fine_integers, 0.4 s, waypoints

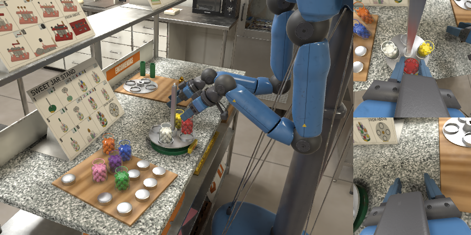R 506 -216 915, 77 0 -64, 0 -100 0, 62. L 408 61 1002, 56 -32 -76, -50 -87 0, 38. Base. Camera 359 1175 1623, 7 -87 -50, -99 -11 4
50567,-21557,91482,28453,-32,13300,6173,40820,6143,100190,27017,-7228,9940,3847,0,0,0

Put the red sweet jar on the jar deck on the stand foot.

50556,-21563,91482,28453,-31,13300,6173,40805,6190,100022,27018,-7235,9939,23,-7,3,1
